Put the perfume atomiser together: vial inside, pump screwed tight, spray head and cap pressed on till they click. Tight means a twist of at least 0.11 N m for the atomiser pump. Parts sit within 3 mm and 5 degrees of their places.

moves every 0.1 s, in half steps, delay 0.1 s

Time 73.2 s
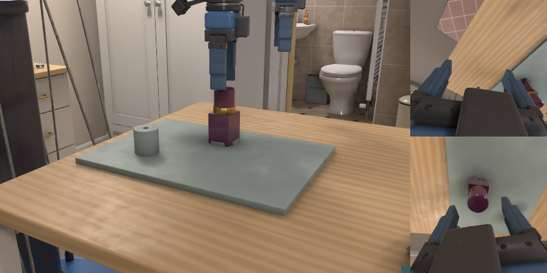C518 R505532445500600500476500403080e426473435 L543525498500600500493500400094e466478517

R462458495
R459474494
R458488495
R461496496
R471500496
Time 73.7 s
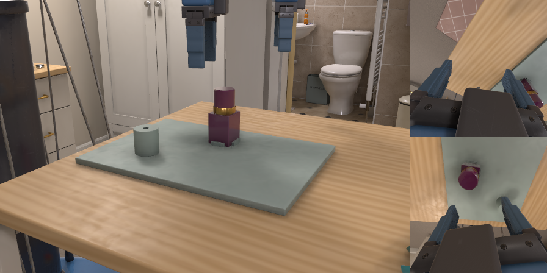C518 R495525444500600500476500403080e416477434 L543525498500600500493500400094e466478517

R482502498
R492500499
R497500500
hold
hold
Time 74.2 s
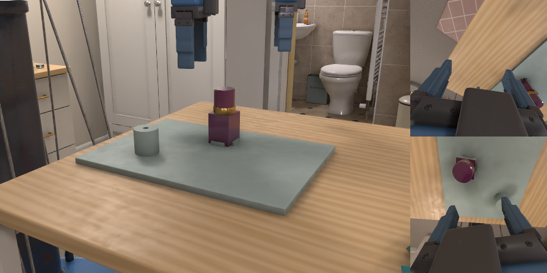C518 R492526444500600500476500403080e414478434 L543525498500600500493500400094e466478517

hold
hold
hold
hold
hold
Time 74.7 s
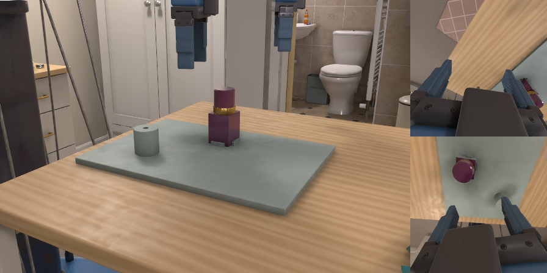C518 R492526444500600500476500403080e414478434 L543525498500600500493500400094e466478517

done
